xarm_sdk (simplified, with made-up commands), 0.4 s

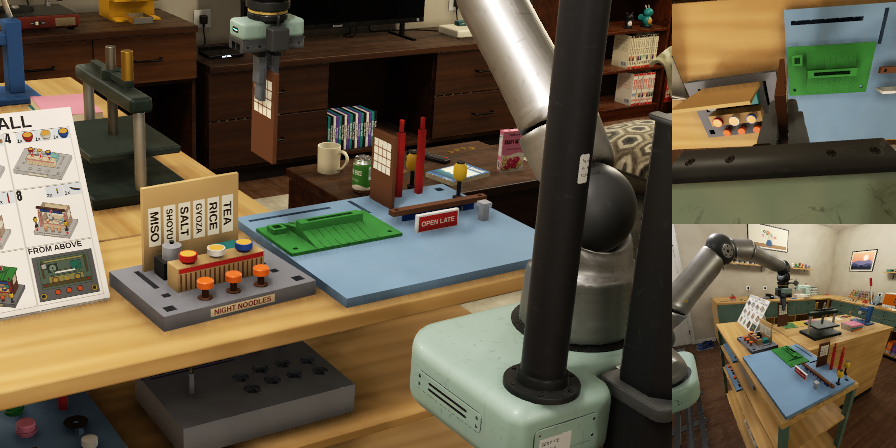R 638 148 276, 4 0 -100, 3 -100 0, 7. Base. Camera -898 950 701, 80 -49 -35, -51 -86 4
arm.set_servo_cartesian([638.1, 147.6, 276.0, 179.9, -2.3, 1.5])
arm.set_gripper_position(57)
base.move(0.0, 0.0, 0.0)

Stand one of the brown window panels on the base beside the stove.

arm.set_servo_cartesian([603.7, 250.2, 318.0, 180.1, -3.3, 2.8])
arm.set_gripper_position(0)
base.move(0.0, 0.1, 0.0)
